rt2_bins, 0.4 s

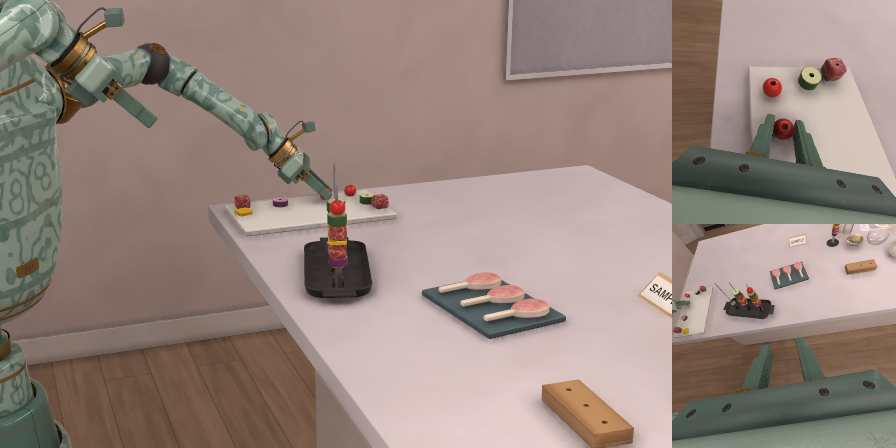R 525 -125 391, 48 52 -70, 74 -68 1, 34. L 431 701 33, 64 32 -70, 44 -90 0, 27. Base. Camera 1447 -1416 734, -40 86 -32, 91 42 -1

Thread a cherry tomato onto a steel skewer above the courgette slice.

0 128 128 128 128 128 128 176 128 127 138 128 128 128 195 128 128 128
